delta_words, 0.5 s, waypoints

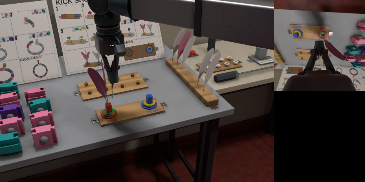R -82 439 777, 2 100 -3, -91 0 -41, 0. Base. Camera 585, -1 53 85, 100 3 0

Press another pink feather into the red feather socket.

R left 14 down 11 near 13 cw 5 B500500500
